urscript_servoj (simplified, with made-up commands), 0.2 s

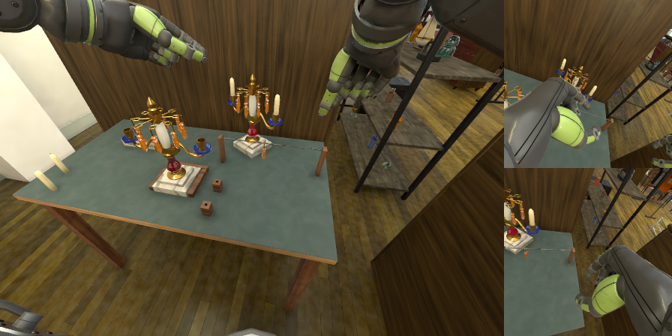R joints 116 23 -72 100 78 -111 106, 463 -53 422, 13 22 -97, 87 -50 0, 19, tips 15 23 124, 15 71 126, 6 43 74, -10 40 66, -22 39 59. L joints 3 127 23 117 120 -28 88, 456 186 497, 32 -81 -49, -93 -37 2, 19, tips 15 -23 124, 15 -71 125, 7 -43 74, -10 -40 66, -21 -39 60. Torso joints 345. Base. Head 12 42. Camera 103 18 571, 73 15 -67, 21 -98 0
right: servoj([2.0312, 0.4028, -1.2622, 1.7448, 1.3657, -1.9360, 1.8450])
right: rq_move(204)
right: set_thumb([0.015, 0.023, 0.124])
right: set_index([0.015, 0.071, 0.126])
right: set_middle([0.006, 0.043, 0.074])
right: set_ring([-0.010, 0.040, 0.066])
right: set_little([-0.022, 0.039, 0.059])
left: servoj([0.0607, 2.2167, 0.4053, 2.0418, 2.0939, -0.4834, 1.5407])
left: rq_move(204)
left: set_thumb([0.015, -0.023, 0.124])
left: set_index([0.015, -0.071, 0.125])
left: set_middle([0.007, -0.043, 0.074])
left: set_ring([-0.010, -0.040, 0.066])
left: set_little([-0.021, -0.039, 0.060])
set_torso([0.345])
set_base([0.000, 0.000, 0.0000])
set_head([0.2073, 0.7314])

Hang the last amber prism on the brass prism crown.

right: rq_move(205)
right: set_middle([0.006, 0.044, 0.074])
right: set_ring([-0.010, 0.040, 0.065])
left: servoj([0.1445, 2.1667, 0.3116, 2.0553, 2.0477, -0.5039, 1.5739])
left: rq_move(203)
set_base([0.000, 0.000, -0.0001])
